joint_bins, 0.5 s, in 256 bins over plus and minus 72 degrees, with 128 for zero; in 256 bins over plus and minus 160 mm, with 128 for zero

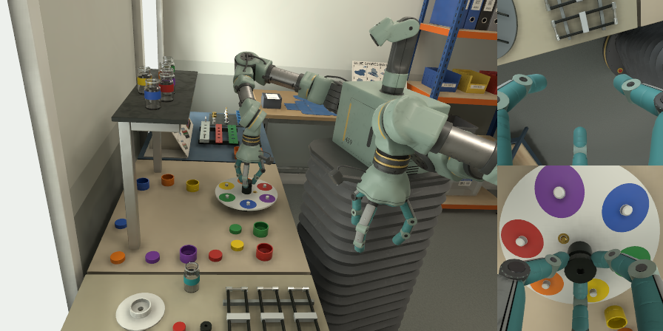R joints 105 48 -124 132 -121 79 -117, 364 -221 906, 1 0 -100, 100 -4 1, 29, tips 0 -22 146, 20 11 146, -20 12 146. L joints 140 75 -118 124 -112 125 -86, 332 380 1110, 0 0 -100, 0 -100 0, 85, tips 0 50 147, 44 -25 147, -44 -25 147. Torso joints 380. Base. Camera 797 849 1539, -34 -83 -44, -94 34 7

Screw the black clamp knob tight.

115 132 145 128 121 143 230 25 128 132 126 123 126 125 133 126 125 128 128 128 128 128 128 128 153 128 128 128 128 128 128 128 128 128 128 128 128 128
